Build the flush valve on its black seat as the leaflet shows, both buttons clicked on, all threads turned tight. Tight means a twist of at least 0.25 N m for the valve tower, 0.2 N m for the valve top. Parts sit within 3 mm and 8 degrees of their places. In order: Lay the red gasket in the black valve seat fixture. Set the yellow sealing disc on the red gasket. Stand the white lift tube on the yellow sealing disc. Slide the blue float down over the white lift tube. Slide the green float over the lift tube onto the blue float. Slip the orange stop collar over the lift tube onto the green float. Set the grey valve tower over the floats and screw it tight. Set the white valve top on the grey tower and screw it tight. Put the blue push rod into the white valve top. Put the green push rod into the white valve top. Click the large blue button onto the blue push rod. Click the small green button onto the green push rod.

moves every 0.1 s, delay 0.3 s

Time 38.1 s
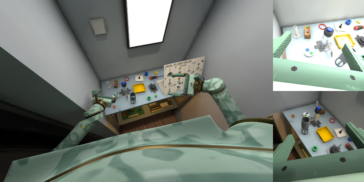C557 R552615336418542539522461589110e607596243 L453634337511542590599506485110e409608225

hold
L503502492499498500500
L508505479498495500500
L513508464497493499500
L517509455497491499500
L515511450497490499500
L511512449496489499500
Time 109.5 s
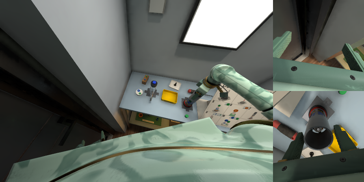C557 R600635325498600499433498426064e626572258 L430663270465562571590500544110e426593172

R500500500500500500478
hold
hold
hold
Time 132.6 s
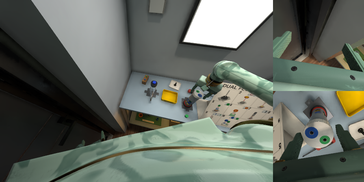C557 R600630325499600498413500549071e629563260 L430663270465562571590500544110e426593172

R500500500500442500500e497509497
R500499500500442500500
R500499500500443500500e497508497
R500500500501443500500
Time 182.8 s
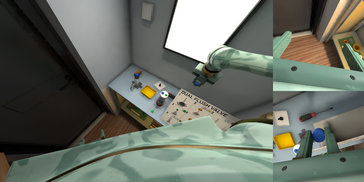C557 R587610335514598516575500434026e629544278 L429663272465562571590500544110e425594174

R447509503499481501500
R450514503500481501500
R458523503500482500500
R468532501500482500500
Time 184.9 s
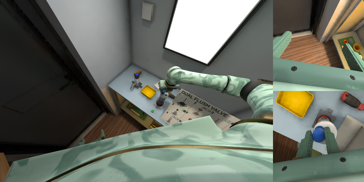C557 R549642340499598520600500503026e610570293 L429663272465562571590500544110e425594174

hold
hold
R500504500
R500507500
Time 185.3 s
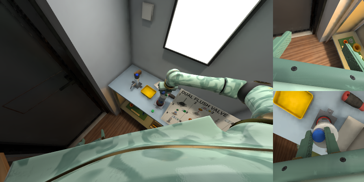C557 R549646340499598520600500503026e610572293 L429663272465562571590500544110e425594174

R500510500
R500513500
R500513500
hold
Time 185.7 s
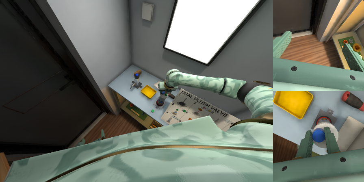C557 R549646341499598521600500503026e610572294 L429663272465561571590500544110e425594175

hold
R500507499
R500503499
R500500499
R500497499
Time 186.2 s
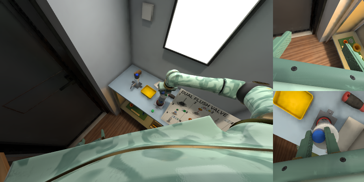C557 R549647341499598521600500503026e609573294 L429663272465561571590500544110e425594175

hold
hold
R500496499499500500510
R500496499499500500509
hold
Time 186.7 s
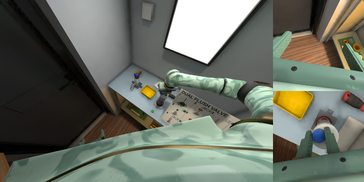C557 R549646340499598520600500503026e609572293 L429663272465562571590500544110e425594174

hold
hold
hold
R500500500
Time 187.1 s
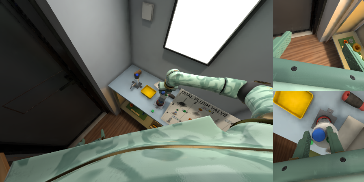C557 R549645340499598519600500503035e610572293 L429663272465562571590500544110e425594174

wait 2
R500488498
R500477494501500500500
R497475490504500501500
R494482486507499501504
R487496479510497500500
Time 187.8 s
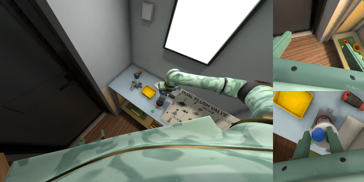C557 R549642339499598520600500503035e611570293 L429663272465562571590500544110e425594174

R481510472513497500500
R477522467516497501500
R477528467518496502500
R479533468518496502500
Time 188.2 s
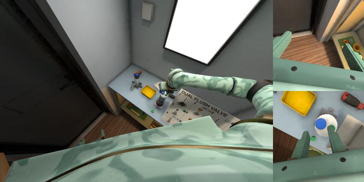C557 R545638333498595531600500505039e613571290 L429663272465562571590500544110e425594174

R481537471519496502500
R485541476519496502500
R490544481518496503500
R498547491518496503500
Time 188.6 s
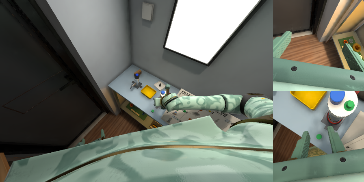C557 R536650319494585553599501510039e608585281 L429663272465562571590500544110e425594174

R505546502518496503500
R505539510515496502500
R502530513511497502500
R501517510506498501500
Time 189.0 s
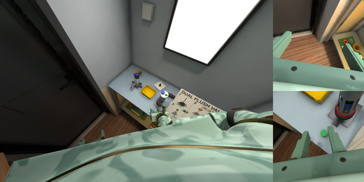C557 R533668313488568572599501516039e602595272 L429663272465562571590500544110e425594174

hold
hold
hold
hold
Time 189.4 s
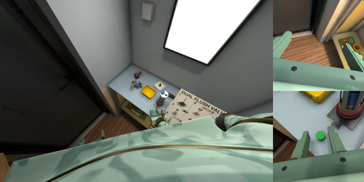C557 R534679317483557580598501520039e597599271 L429663272465562571590500544110e425594174

R500500501
R500500501
hold
hold
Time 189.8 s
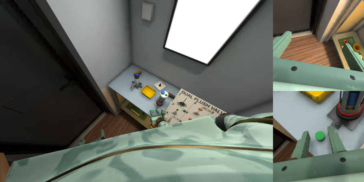C557 R534679317484557580598501520039e597598272 L429663272465562571590500544110e425594174

R500506503e495501504
R499511505e491503505
R498513505
R498510504
R500506502
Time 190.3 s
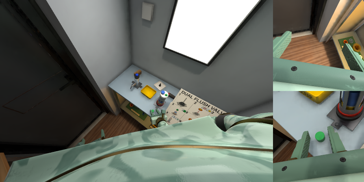C557 R534680318484557580598501520039e596599272 L429663272465562571590500544110e425594174

hold
hold
R500500500500500500474
hold
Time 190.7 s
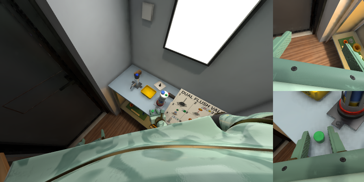C557 R534684319484557580598500520039e593600273 L429663272465562571590500544110e425594174

hold
hold
hold
hold
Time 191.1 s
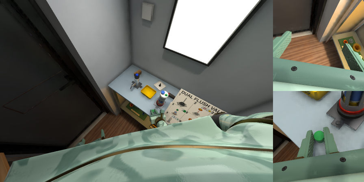C557 R534684319484557580598500520022e593600273 L429663272465562571590500544110e425594174

hold
hold
R499500499
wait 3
R501485500
R502469501
R504456503
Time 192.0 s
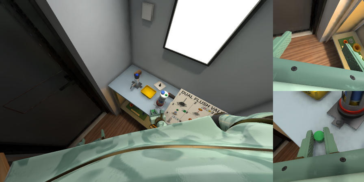C557 R534684319484557580598500520022e593600273 L429663272465562571590500544110e425594174

R506450505500500500500
R509446508e529473508
R512446510e528471509
R517448513
